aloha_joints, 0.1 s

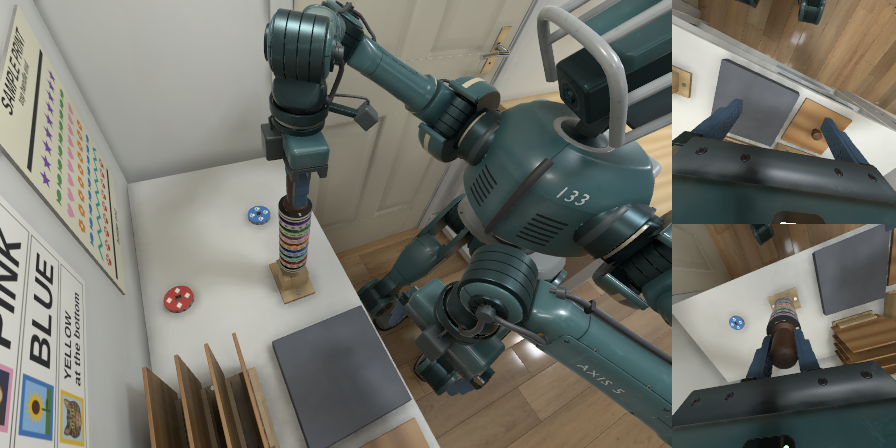R joints 122 36 -96 81 -66 106 -115, 480 -198 280, -1 0 -100, 31 95 0, 29. L joints 105 29 -88 99 105 -97 71, 435 84 167, 0 0 -100, 0 100 0, 110. Torso joints 266. Base. Camera 680 88 637, -46 -44 -77, -79 60 13
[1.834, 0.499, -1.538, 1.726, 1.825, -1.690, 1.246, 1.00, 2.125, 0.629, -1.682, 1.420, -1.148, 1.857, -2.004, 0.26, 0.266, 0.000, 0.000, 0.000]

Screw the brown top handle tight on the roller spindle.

[1.834, 0.499, -1.538, 1.725, 1.825, -1.690, 1.246, 1.00, 2.135, 0.630, -1.700, 1.422, -1.138, 1.846, -1.808, 0.21, 0.266, 0.000, 0.000, 0.000]
